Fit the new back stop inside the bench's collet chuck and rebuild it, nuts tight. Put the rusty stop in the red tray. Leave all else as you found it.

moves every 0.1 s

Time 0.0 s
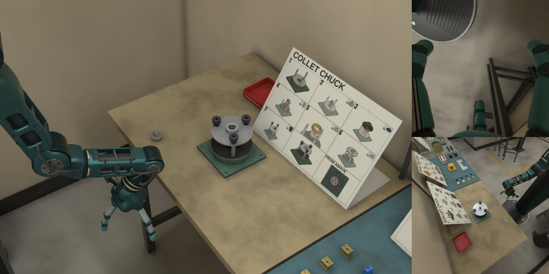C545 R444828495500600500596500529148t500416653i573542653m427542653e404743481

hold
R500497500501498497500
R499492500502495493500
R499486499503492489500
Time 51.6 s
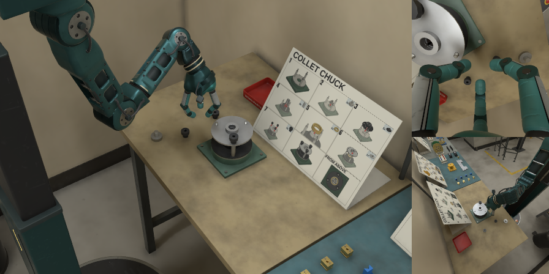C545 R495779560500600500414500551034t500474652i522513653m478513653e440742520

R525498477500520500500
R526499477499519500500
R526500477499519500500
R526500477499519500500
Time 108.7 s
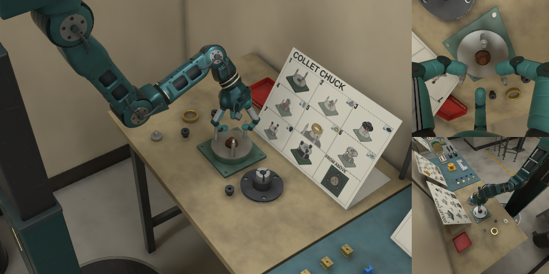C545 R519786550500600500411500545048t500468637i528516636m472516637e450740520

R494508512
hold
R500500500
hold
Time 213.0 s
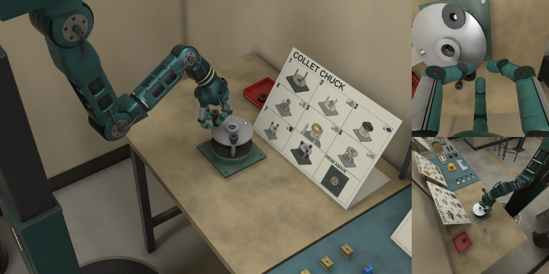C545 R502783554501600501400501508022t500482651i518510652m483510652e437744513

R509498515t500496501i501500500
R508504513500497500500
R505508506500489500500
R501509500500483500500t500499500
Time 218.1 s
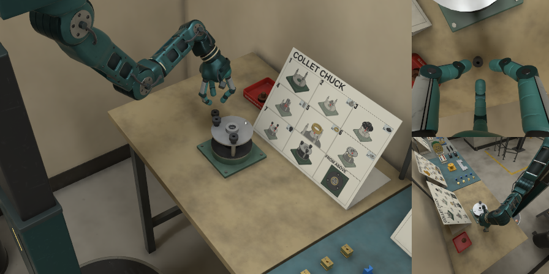C545 R505792589500600499404500529033t500475652i521512653m479512652e450732540

R500526519501498500500
R500515511
R500506504
hold
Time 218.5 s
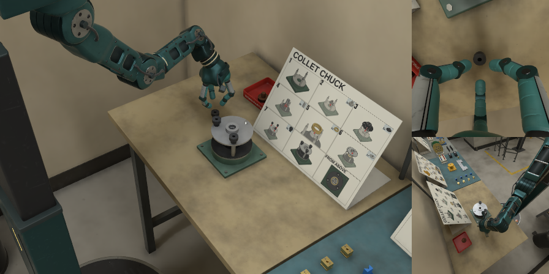C545 R504799594500600500404500527033t500475652i521512653m478513652e452729545

hold
R500510499t500498500i502501500m499501500
R501521500t500495500i504502500m497502500
R501525501
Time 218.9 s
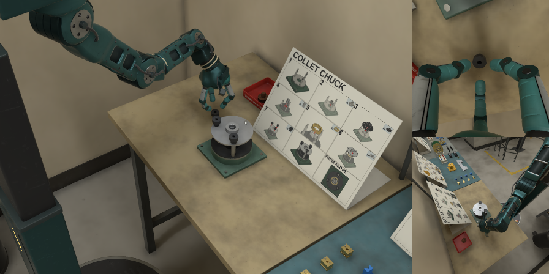C545 R504802594500600500404500527035t500474652i522513653m477513652e453728546

R501523501
R500519500
R499513499
R500506500
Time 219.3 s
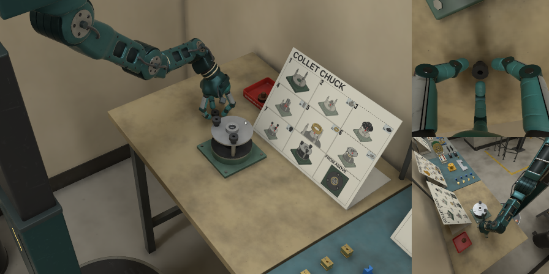C545 R505811594500600500404500527042t500470652i525514653m475514652e455724549

hold
R500500500
hold
hold
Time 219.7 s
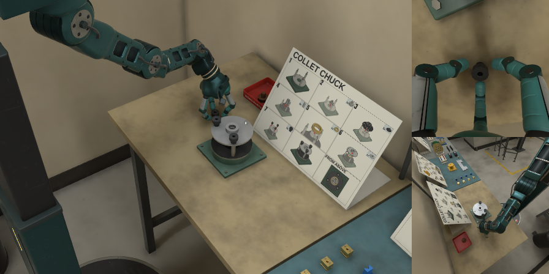C545 R505812594500600500404500527042t500470652i525514653m475514652e455724550

R500500500t500502500i497498500m502499500
Rt500504500i495497500m504498500
hold
Rt500504500i495497499m504498500
Rt500504500i495497499m504498500
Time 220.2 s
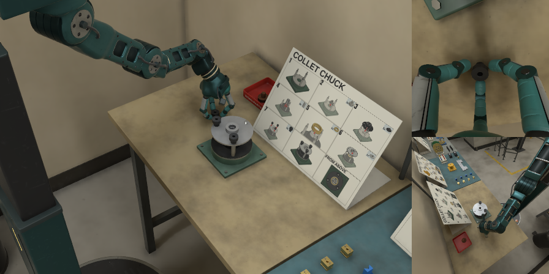C545 R505812594500600500404500527032t500475652i520512653m479512652e455724550

Rt500504500i496497500m504498500
Rt500504500i496498500m504498500
Rt500504500i496498500m504498500
Rt500499500i499499500m501500500
Rt500504498i493496497m507496497
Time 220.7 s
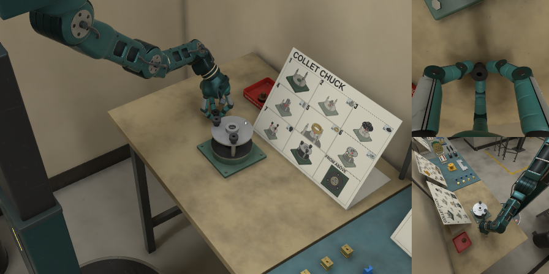C545 R505811594500600500404500527024t500479653i516510653m482510653e455724550

Rt500509496i487493493m513493493
Rt500513494i484491490m516491491
R500498500
R500489500t500509496i488493493m513493493
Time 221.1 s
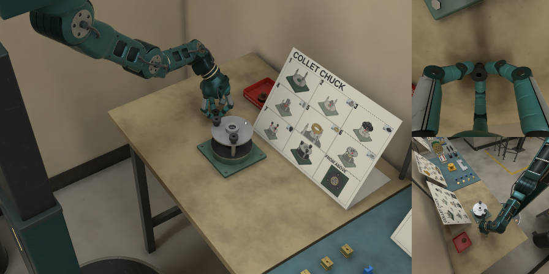C545 R505811594500600500404500527021t500480651i515508652m483510652e455724550

R501478499
R503466495500498500500
R506457489500495500500t500510496i487493493m514492492
R510454483500492500500t500511495i485492492m515491491
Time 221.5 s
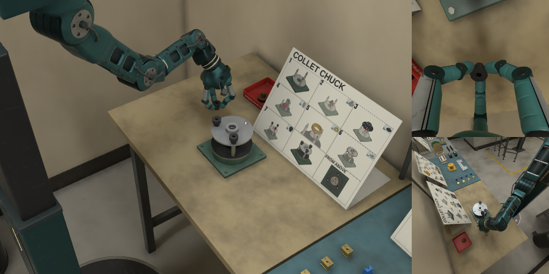C545 R506799592500600500403500524021t500480651i515509652m483510652e452730543

R514455479500491500500
R517458475500490500500m515491492
R518461473499488500500
R520470470499486500500
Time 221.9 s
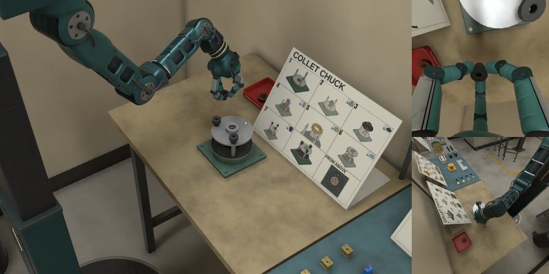C545 R511783584500600501401500512021t500480651i515509652m483510652e452734535

R522480467499484501500
R524490464500483501500
R525495463500483500500
R523502465500484500500
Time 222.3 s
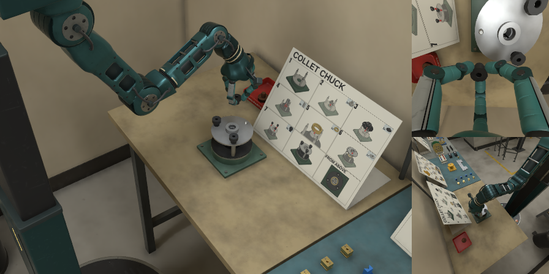C545 R521775570499600500401499489021t500480651i515509652m483510652e455736526

R520508470500486500500
R512516481500491500500
R505519492t500509497i488493494m513492494
R500513499t500508497i490494495m511493495
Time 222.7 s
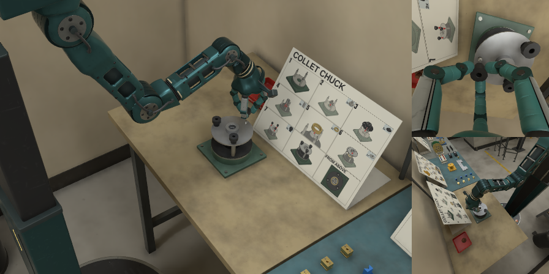C545 R528781560499600500404499472021t500480651i515509652m483510652e456737521

R500505500500500499500t500507497m510493495
hold
Rm511493494
hold
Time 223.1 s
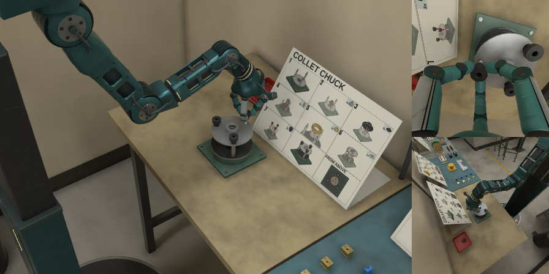C545 R528782560500600500404500472022t500480652i515509652m483510652e456737521

hold
R499501499
R499503499
R499505499
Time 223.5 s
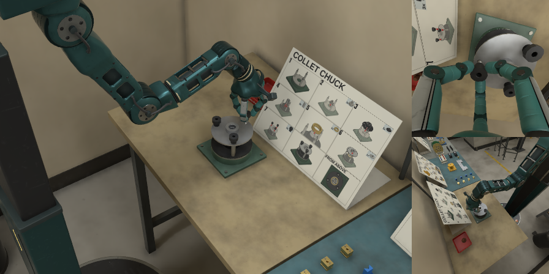C545 R528783560500600500404500472022t500480652i515509652m483510652e455738521

R500506500
R500506500
R500505500
R500504500
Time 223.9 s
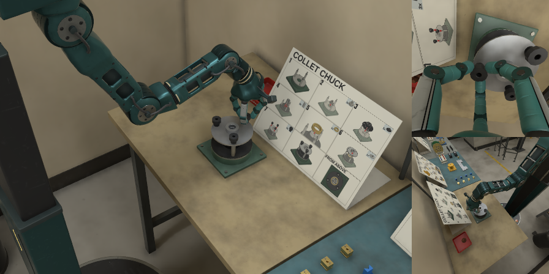C545 R528785559500600500404500472022t500480652i515509652m483510652e455738521

hold
hold
R500500501500508500500t500508497m511493495
R500500501500515500500m511493495
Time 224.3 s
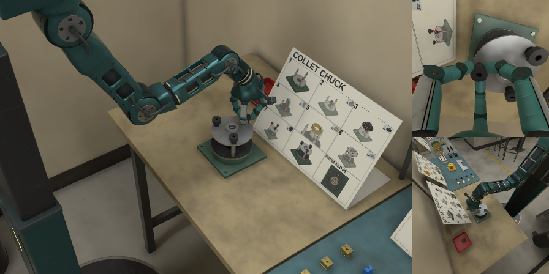C545 R528785559500600500404500473022t500480652i515509652m483510652e455738521

R500500502500519500500m511493495
R500500502500519500500t500509496i488493494m513491493
R500500502500519500500t500511495i486492492m514491492
R501500502500521500500i485491492m515490492
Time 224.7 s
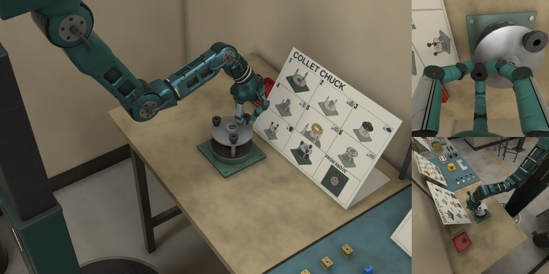C545 R528785559500600501400500503021t500480652i515509652m483510652e456737523

R501500502500534500500m515490492
R500500502500548500500m515490491
R501501502500556500500
R501501502500558500500
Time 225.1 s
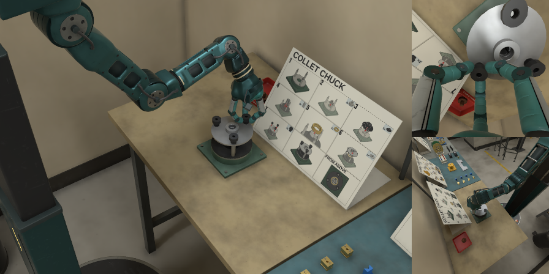C545 R527786560500600501420499559021t500480651i515509652m484510652e461732530

R501500501500558500500m514491492
R502500501499554501500
R502500500499535501500
hold
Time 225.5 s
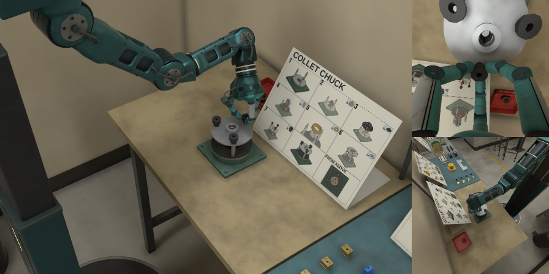C545 R528786560500600500474500596021t500480651i515509652m483510652e471722537

hold
hold
R500500500
hold
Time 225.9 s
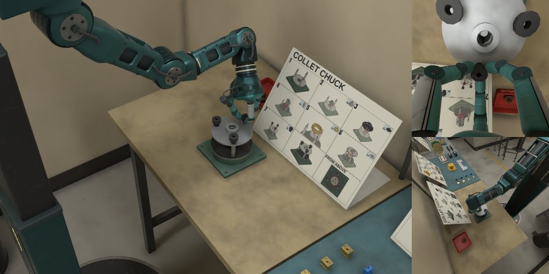C545 R527786560500600500479500598021t500480651i515509652m483510652e471722538

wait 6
Rt500508497i490494495m510493495
Rt500502499i497498499m503498499
R500499500500498500500t500499500i501500500m499500500
R501496500500492500500
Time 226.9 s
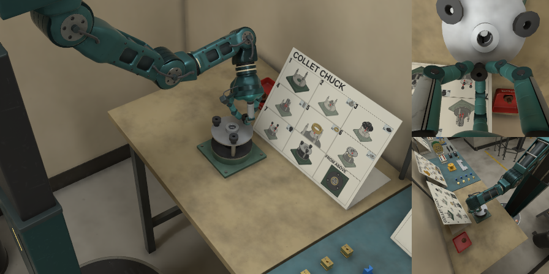C545 R527785560500600500477500597024t500479652i516509652m482510652e471722537

R501494499500483500500
R501495500500470500500
R500497500500461500500
R500499500500456500500i498499499
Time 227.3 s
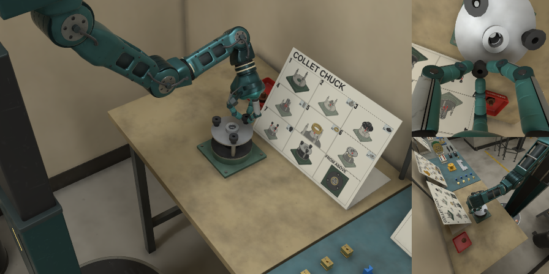C545 R528784560500600500449500586025t500478652i517510653m482510652e466728534

R498500501500459499500
R492501505500475499500i498499499
R486501508i498499499
R483501503t500504499
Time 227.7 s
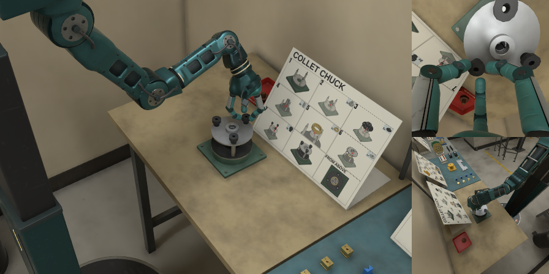C545 R526783561501600500416501554027t500474653i516509652m482510652e459733530

R484502495t500509497
R493504490t500513496
R504503491t500514495
R511501491t500511496
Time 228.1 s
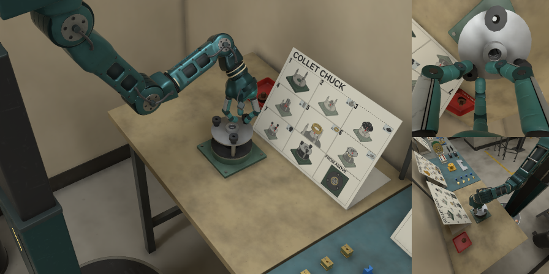C545 R524784558501600500416501554023t500480651i515509651m482510652e457735527

R515501490
R520501489
R522502492t500496501m506496498
R516503499t500496502m511493496
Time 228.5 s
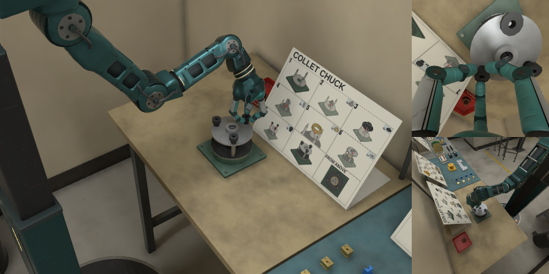C545 R530783556501600501415500553026t500485649i515509651m473515654e461733527

R508503509t500496502m513492496
R502501515m512493496
R499499519i500500501
R496500524i498499500m501499500
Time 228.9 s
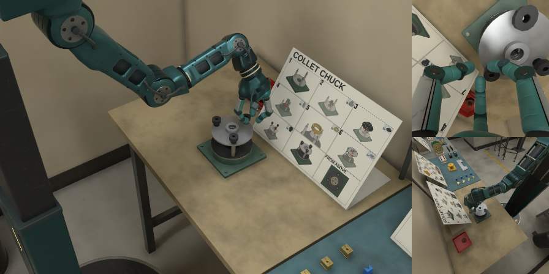C545 R532784558500600499416500554022t500481651i521512654m487508650e464730531

R494501528i494497498m497502501
R490502519i488493496m496503502
R487501504i484491494
R485501493i487493495m498501501
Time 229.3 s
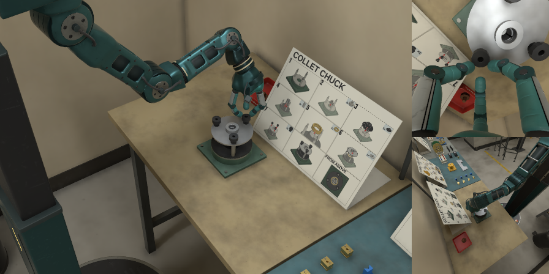C545 R528784565500600500416501554022t500480651i516509652m484509651e462731533

R485500489i497498499
R481501485i502501501
R480503481i504502502
R489506483t500508498
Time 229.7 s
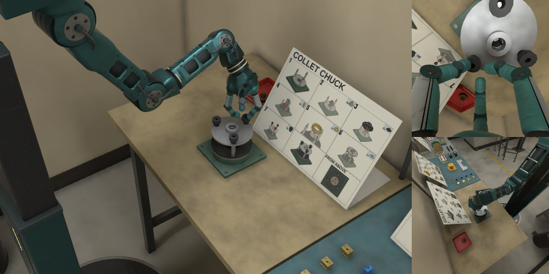C545 R524782561502600501416502554025t500474653i514508651m483510652e457735529

R503507486t500510498
R512505489t500507498
R516503490
R521502490
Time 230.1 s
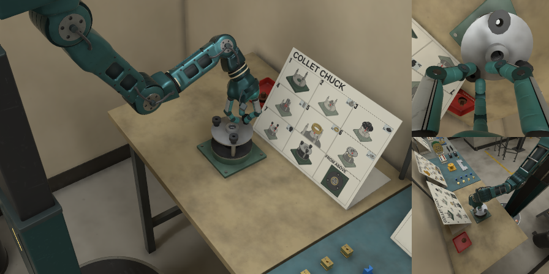C545 R525783557500600501416500554023t500484650i515509652m478513653e458734527

R522503491t500498501
R516505499t500497501m509495497
R507505509t500497501m510494497
R502503517m508495497
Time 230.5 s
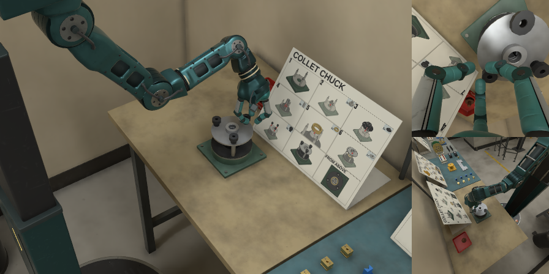C545 R532784557500600501416499554022t500481651i515509652m482511652e463731529

R500500519m506497498
R497500524m502499500
R494501528i494497498m498501501
R490502520i488493496m496502501
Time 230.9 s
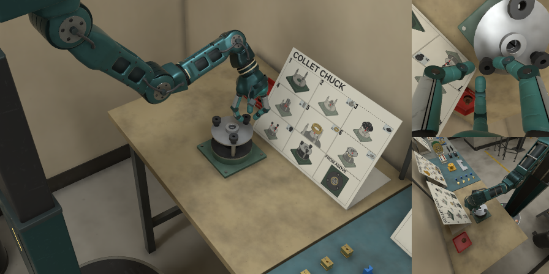C545 R531783561499600499416500554028t500481651i527516655m486508650e464729533

R489502506i485491494m497502501
R492501496i488493495
R497499494i497498499
Ri502501501
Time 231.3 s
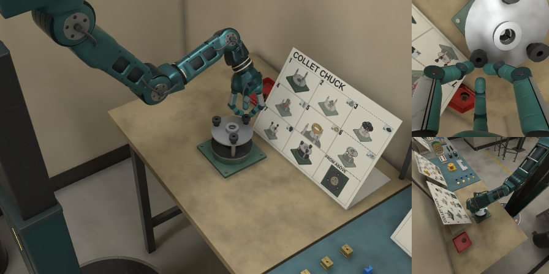C545 R528784565501600500416500554019t500480652i512507650m483510651e461731532

Ri504502502
R496501497i504502502
R492502494i504502502
R486502491i503502501
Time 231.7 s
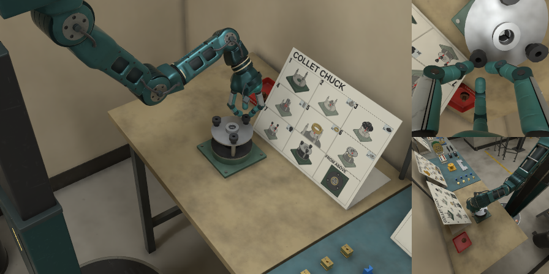C545 R527784565501600501416501554023t500479652i515509652m483510652e460732532

R481502486i501500500
R480504483t500505498
R490506484t500508498
R503506487t500509497
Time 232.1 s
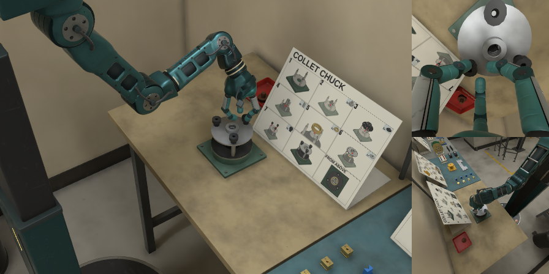C545 R523783559502600501416501554024t500478652i516510652m483510652e456735528

R512505490t500507498
R516502491500500501500t500502499
R521501490t500499501
R523502491t500497501
